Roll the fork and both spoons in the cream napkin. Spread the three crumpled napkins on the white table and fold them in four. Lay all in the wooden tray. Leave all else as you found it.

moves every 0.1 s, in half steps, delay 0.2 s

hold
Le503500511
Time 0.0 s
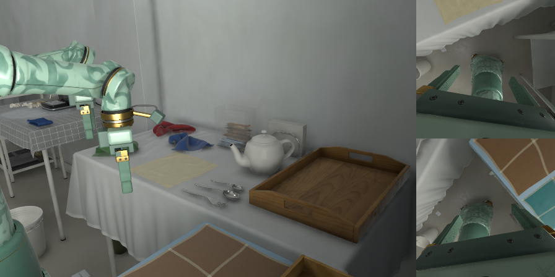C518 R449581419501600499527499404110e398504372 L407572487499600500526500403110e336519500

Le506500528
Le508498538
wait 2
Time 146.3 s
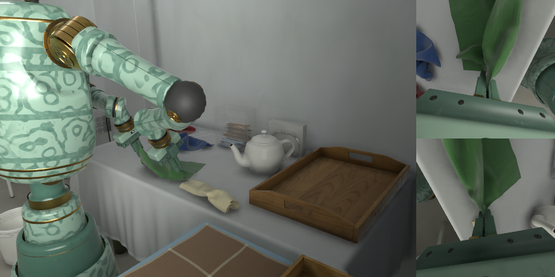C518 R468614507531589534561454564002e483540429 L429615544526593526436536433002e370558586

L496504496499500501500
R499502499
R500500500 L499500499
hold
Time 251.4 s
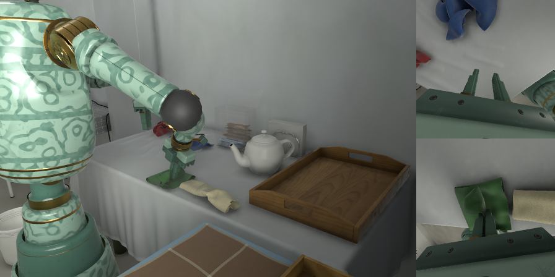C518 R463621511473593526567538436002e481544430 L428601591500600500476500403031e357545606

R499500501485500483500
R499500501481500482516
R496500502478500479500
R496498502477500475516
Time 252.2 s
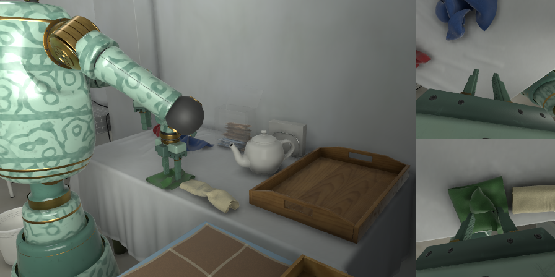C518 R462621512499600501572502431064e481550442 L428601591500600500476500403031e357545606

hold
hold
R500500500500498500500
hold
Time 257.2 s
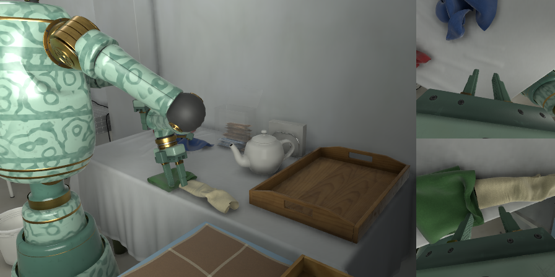C518 R469621494520596481570473434057e482548440 L428601591500600500476500403031e357545606

R504502493
hold
R501500499
hold
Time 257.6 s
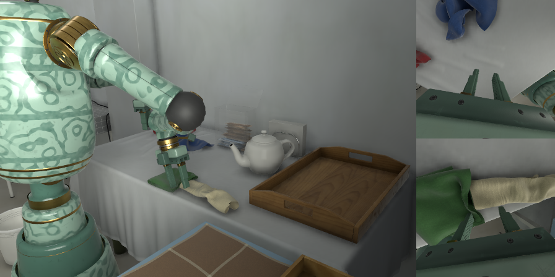C518 R470622492520596481570473434057e483547438 L428601591500600500476500403031e357545606

hold
hold
hold
hold
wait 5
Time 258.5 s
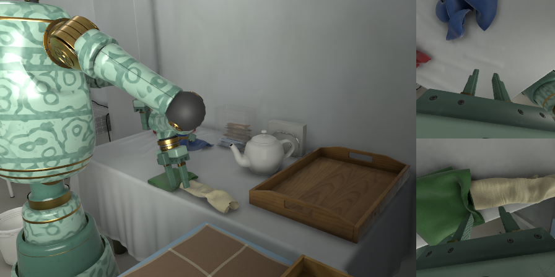C518 R470622492520596481570473434057e483547438 L428601591500600500476500403031e357545606

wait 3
R501490499500500500496 L503500500500502500500
R501480496501500501493 L506502500500504500500
R500472497503500503500 L511504500500508500500
R500466500504500504497 L517508500500510500500
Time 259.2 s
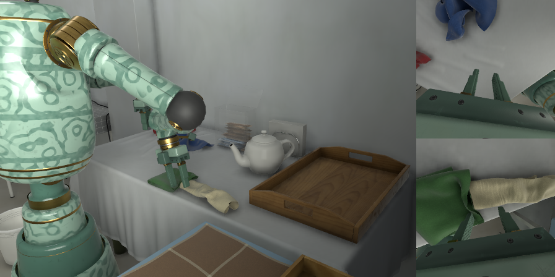C518 R471620492520596481570473434050e483546438 L428601591500600500475500403031e357545606

R502462507506498506500 L520508500500510500500
R502462516504494507500 L521510501500512500500
R501460528504488510500 L523510502501512499500
R501458540504484510495 L527514501501510499500
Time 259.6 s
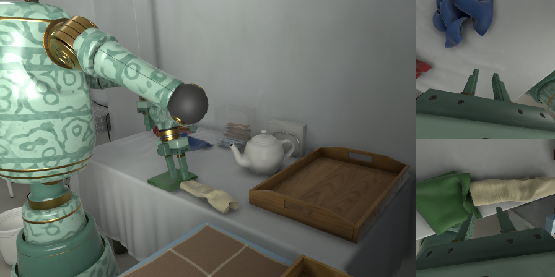C518 R471613493516598485571478434047e484542435 L432603591500600500468500405031e360546604

R502458549506480511500 L531516502500510500500
R504462556506478511500 L534520502500512500500
R503470558504478510500 L538520503501512499500
R501476557506478508496 L540522502501512499500
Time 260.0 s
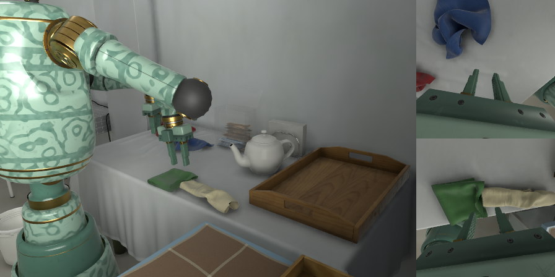C518 R471605502510599490581486443042e487540438 L438606592499600500460499408031e366547600

R503482561506478508500 L541522503501512499500
R501488565504476507497 L541524503501512499500
R502490574504472507500e497520558 L540522505501510499500
R503492578506470506500 L537520505501510499500
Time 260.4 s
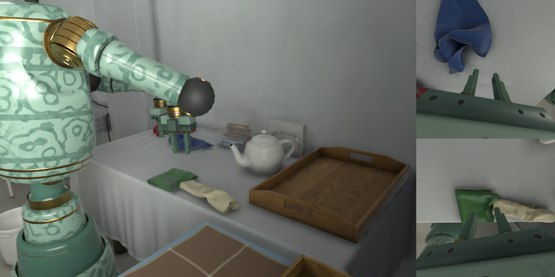C518 R472600515505600495590493457035e488540447 L447611592499600500452500412031e374547594

R503494575504472504500 L531516502501508499500
R501494568504474504496 L526514502501506499500
R500494552504480504500 L520510502501504499500
R501496534504488501500 L513506501501504499500
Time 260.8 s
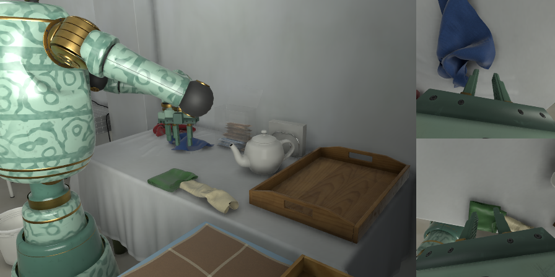C518 R473599531501600498597498477031e488544460 L454616593499600500446500416031e383545587

R500498517503494500500
hold
hold
hold
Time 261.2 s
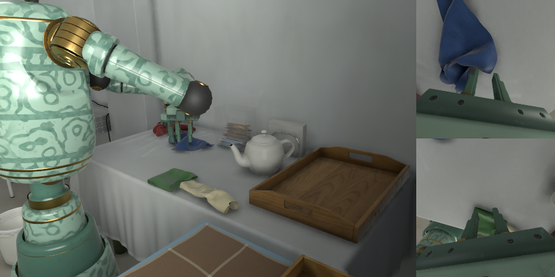C518 R473598537499600500599501485031e487545466 L456617593500600500444500417031e387544583

L500508500500504500500
L501518501500508500500
L503526500500510500500
L503528500500508500500
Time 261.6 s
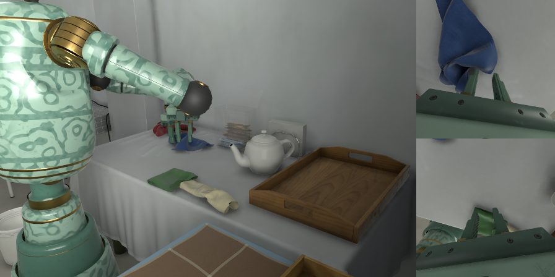C518 R473598537500600500599500485031e487545466 L456618594500600500443500418031e387544582

L501524499
L500518500500502500500
L499514501
L500512500
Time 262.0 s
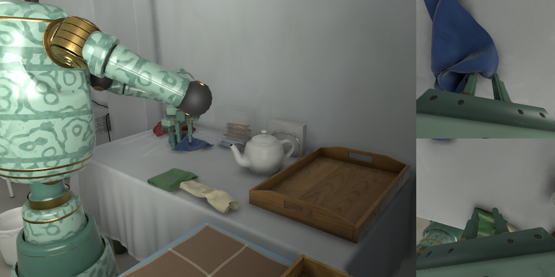C518 R473598537500600500599500485031e487545466 L457624593500600500439500421031e391543577

L500510500
L500506497
hold
hold
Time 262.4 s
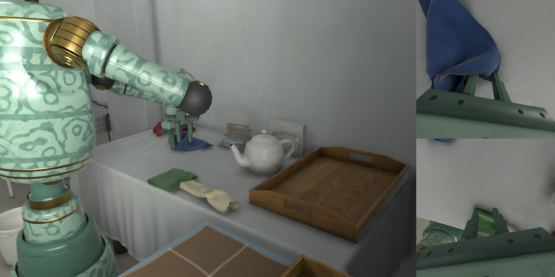C518 R473598537500600500599500485031e487545466 L457626594500600500439500421031e394542573

R500498500 L499504499500500500496
hold
hold
hold
L499504499500500500495
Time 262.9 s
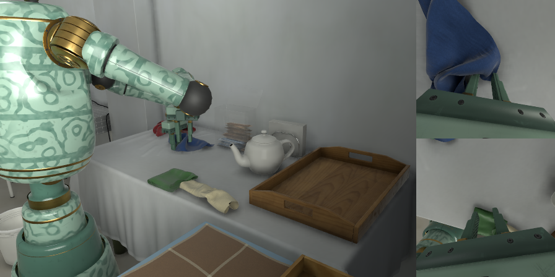C518 R473598537500600500599500485031e487545466 L457626594500600500439500421027e395541572

hold
hold
L499504499500500500495
hold
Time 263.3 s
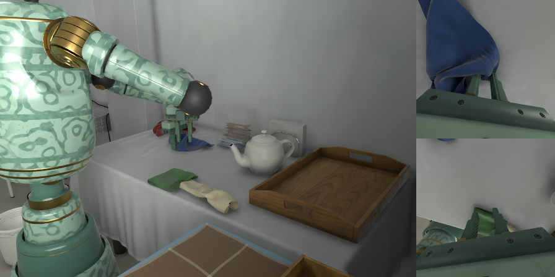C518 R473598537500600500599500485031e487545466 L457626594500600500439500421022e395541572

L497504497
L497504497500500500496
hold
L496504499
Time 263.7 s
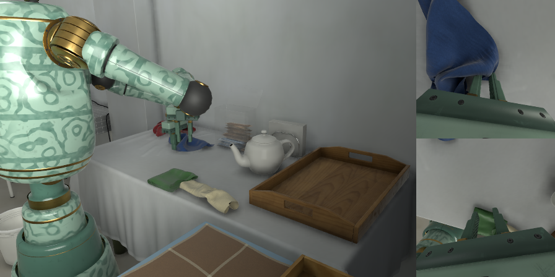C518 R473598537500600500599500485031e487545466 L457626593500600500438500421014e394542572

L496504499500498500496
L496504499
L496504499500500500497
hold
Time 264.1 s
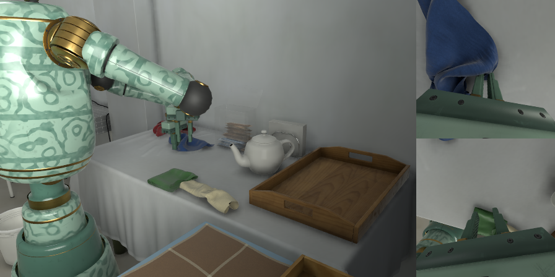C518 R473598537500600500599500485031e487545466 L457626593500600500439500421010e393543574

L497504497500500500506
hold
L496504499500500500497
hold
